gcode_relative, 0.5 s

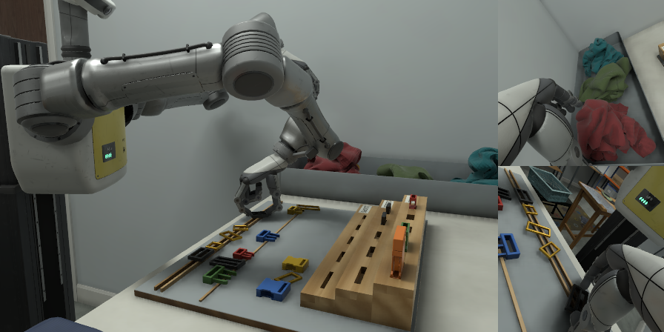R 479 -35 24, -4 -2 -100, -98 -20 4, 23, tips 15 21 122, 18 73 124, 7 48 69, -11 45 62. L 591 326 294, 0 0 -100, -100 0 0, 104, tips 9 10 133, 25 -112 135, 6 -113 135, -11 -113 131. Base. Camera 490 -987 329, -3 98 -19, 100 3 0

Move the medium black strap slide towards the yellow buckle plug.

T1 G91 G1 X0.0 Y0.0 Z0.0 A0.0 B0.0 C0.0 S26.1
T1 M100 (thumb) -0.9 -6.2 0.4
T1 M100 (index) -1.0 7.0 1.7
